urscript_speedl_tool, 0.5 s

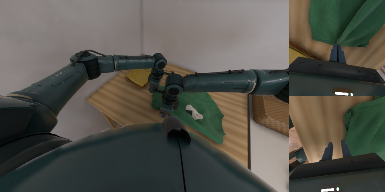R 104 455 237, -1 100 -1, 33 1 94, 26. L 68 469 403, 0 100 0, -32 0 -95, 2. Base. Head 14 53. Camera 1277, 0 79 61, 100 0 0

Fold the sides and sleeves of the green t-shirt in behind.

speedl(in_tool([0.000, 0.000, 0.000, 0.00, 0.00, 0.00]), a=5) # right
rq_move(194) # right
speedl(in_tool([0.009, -0.030, -0.002, 0.00, 0.00, 0.00]), a=5) # left
rq_move(255) # left
set_base([0.000, 0.000, 0.000])
set_head([0.00, 0.00])
